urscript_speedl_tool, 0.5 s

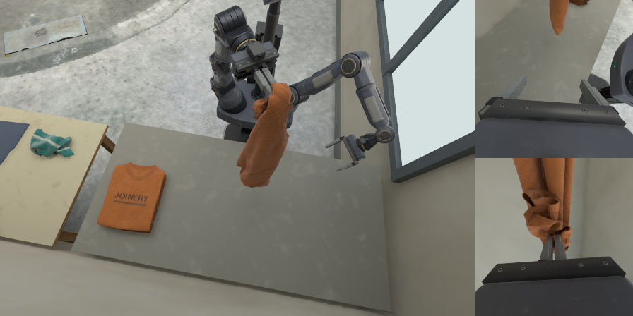R 100 435 348, 45 9 -89, 89 0 46, 4. L 486 964 407, -68 71 -19, -26 0 97, 110. Base. Camera 2069, 4 92 38, 100 -4 0

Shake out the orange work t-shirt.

speedl(in_tool([-0.084, 0.000, -0.007, 0.00, 0.00, 0.00]), a=5) # right
rq_move(251) # right
speedl(in_tool([0.060, -0.001, -0.061, 0.00, 0.00, 0.00]), a=5) # left
rq_move(0) # left
set_base([0.000, 0.000, 0.000])
